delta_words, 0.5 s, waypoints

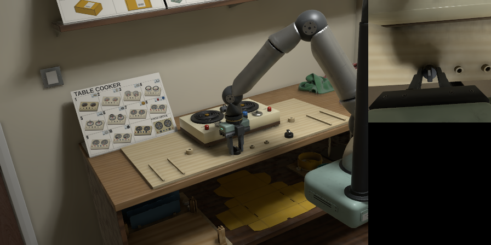R 129 664 1355, 0 100 0, 89 0 45, 35. Base. Camera 690, -4 36 93, 99 11 0

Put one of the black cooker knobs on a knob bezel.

R left 2 up 22 away 8 close 35 B500500500
